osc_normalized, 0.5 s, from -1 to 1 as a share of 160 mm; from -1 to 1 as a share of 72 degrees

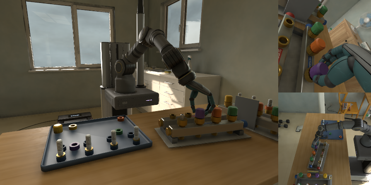R 612 104 115, 1 0 -100, 69 72 1, 27, tips 13 18 104, 20 57 105, 5 58 105. Base. Camera 1050 -328 307, -90 39 -21, 39 92 0

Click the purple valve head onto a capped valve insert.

[-0.009, 0.000, -0.091, 0.000, 0.000, 0.000, 0.74, 0.021, 0.128, -0.094, -0.007, -0.063, -0.032, -0.005, -0.066, -0.034, 0.000, 0.000, 0.000]
